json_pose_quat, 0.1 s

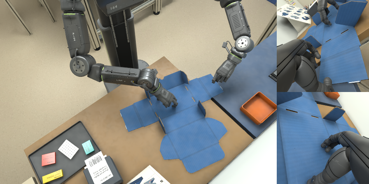R 539 -9 13, 1 0 -100, 78 62 1, 70, tips 12 -4 104, 20 80 105, 5 76 104, -8 34 54, -18 33 49. L 564 261 48, 7 -15 -99, -32 93 -16, 29, tips 12 -10 91, 13 -68 91, 5 -36 62, -9 -35 54, -18 -33 50. Base. Camera 893 -281 938, -45 17 -88, 45 89 -6
{"right": {"position": [0.539, -0.009, 0.013], "rotation": [0.003, 0.435, 0.901, 0.004], "gripper": 0.070, "thumb": [0.012, -0.004, 0.104], "index": [0.020, 0.080, 0.105], "middle": [0.005, 0.076, 0.104], "ring": [-0.008, 0.034, 0.054], "little": [-0.018, 0.033, 0.049]}, "left": {"position": [0.564, 0.261, 0.048], "rotation": [0.020, -0.166, 0.983, -0.078], "gripper": 0.029, "thumb": [0.012, -0.010, 0.091], "index": [0.013, -0.068, 0.091], "middle": [0.005, -0.036, 0.062], "ring": [-0.009, -0.035, 0.054], "little": [-0.018, -0.033, 0.050]}, "base": [0.000, 0.000, 0.000]}

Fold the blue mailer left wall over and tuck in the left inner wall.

{"right": {"position": [0.538, -0.011, -0.001], "rotation": [0.000, 0.434, 0.901, 0.002], "thumb": [0.013, -0.003, 0.105], "index": [0.020, 0.081, 0.105], "middle": [0.005, 0.081, 0.105]}, "left": {"position": [0.572, 0.268, 0.009], "rotation": [0.013, -0.186, 0.979, -0.077], "gripper": 0.030, "index": [0.013, -0.069, 0.091], "ring": [-0.009, -0.034, 0.055], "little": [-0.017, -0.033, 0.050]}}
